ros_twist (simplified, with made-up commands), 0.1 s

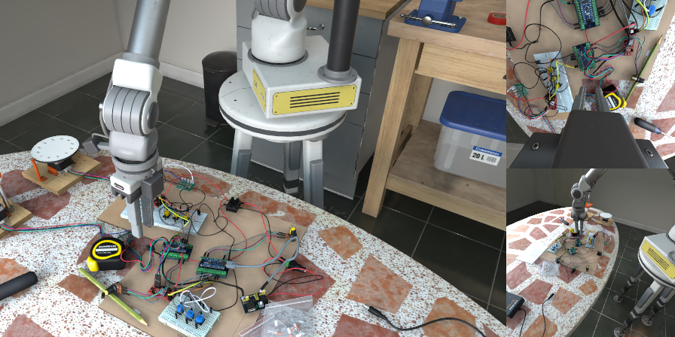R 376 402 62, 7 -7 -100, 67 74 0, 18. Camera 313 984 625, -18 -77 -62, -97 22 1

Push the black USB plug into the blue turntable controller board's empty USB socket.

twist: {linear: {x: -0.002, y: -0.001, z: -0.012}, angular: {x: 0.00, y: 0.00, z: 0.00}}
gripper: {position: 0.018}
